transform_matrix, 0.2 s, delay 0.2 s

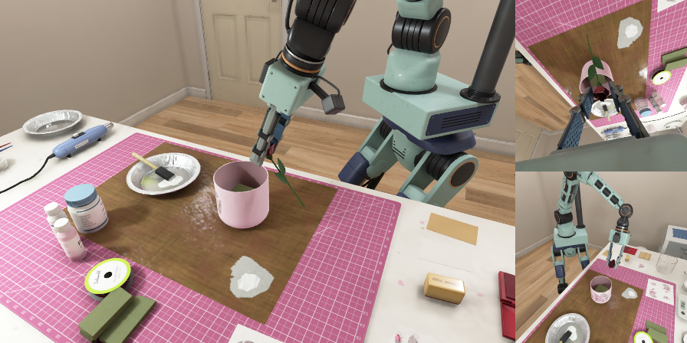R 519 220 228, 23 -29 -93, 74 67 -2, 37. Camera 679 741 553, -22 -79 -57, -96 29 -4
matrix: -0.625 0.745 0.233 0.519 0.688 0.667 -0.287 0.220 -0.369 -0.019 -0.929 0.228; gripper: 0.037

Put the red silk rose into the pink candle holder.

matrix: -0.520 0.758 0.393 0.531 0.591 0.652 -0.476 0.187 -0.617 -0.016 -0.787 0.259; gripper: 0.036
